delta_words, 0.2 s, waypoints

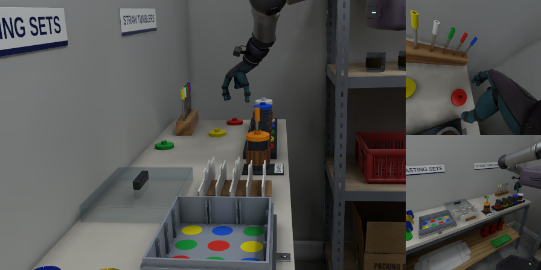R 104 290 1626, 0 100 -1, -70 1 71, 76, tips 15 1 124, 23 92 125, 6 92 125, -10 41 63, -22 40 58. Base. Camera 385, -1 25 97, 100 5 0

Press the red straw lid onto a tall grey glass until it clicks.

R left 10 down 46 away 6 tipaway 0t500500500i500500500m500500500r500500501l501500501 B500500500
